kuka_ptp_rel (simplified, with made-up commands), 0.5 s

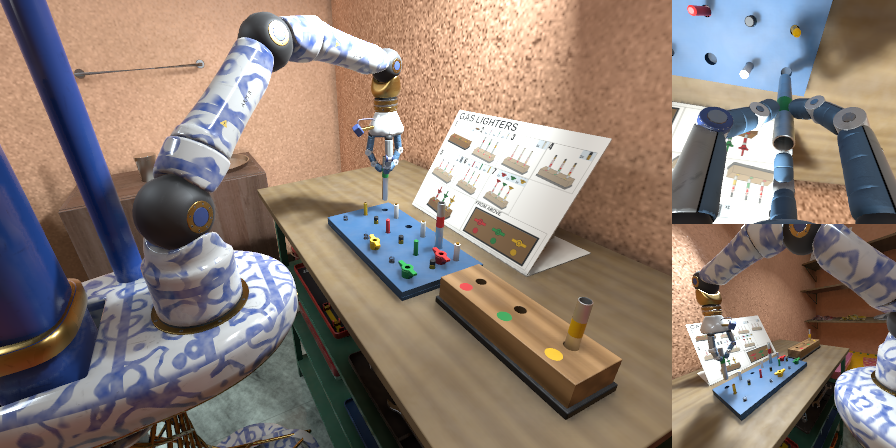R joints -40 44 -25 67 18 73 -55, 573 254 150, 0 1 -100, 33 94 0, 11, tips 0 -13 146, 12 7 145, -12 6 145. Torso joints 526. Base. Camera 102 -544 456, 33 83 -45, 92 -40 -6

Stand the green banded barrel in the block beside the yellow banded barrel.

PTP_REL {A1 1.13, A2 -13.18, A3 -4.07, A4 17.59, A5 -2.47, A6 -3.98, A7 -8.36}
GRIP(0.0)
